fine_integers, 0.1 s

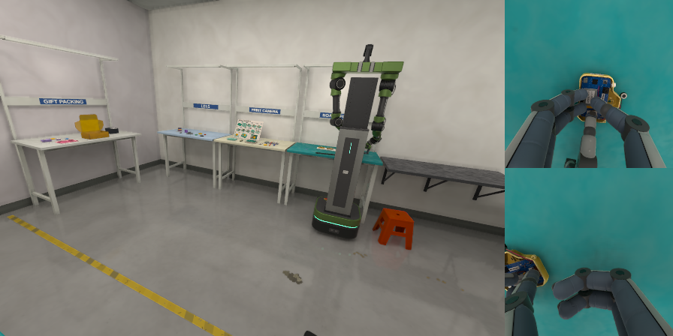R 354 -191 811, -3 11 -99, 6 -99 -11, 42, tips 0 -81 142, 12 -22 97, -12 -22 97. L 334 -83 827, 0 1 -100, 96 27 0, 4, tips 0 11 145, 12 -10 146, -12 -10 146. Base. Camera -2362 140 1369, 89 34 -31, 38 -92 5
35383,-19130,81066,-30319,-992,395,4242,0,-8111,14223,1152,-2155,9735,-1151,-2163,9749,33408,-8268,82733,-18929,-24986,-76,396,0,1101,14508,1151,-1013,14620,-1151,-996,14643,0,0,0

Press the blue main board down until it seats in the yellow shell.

35263,-19140,80526,-30689,-972,445,2738,0,-7527,14576,1152,-2160,9714,-1152,-2156,9741,33463,-8255,82782,-18942,-24968,-106,1251,0,1601,14508,1151,-1420,14655,-1152,-1496,14643,-3,6,1
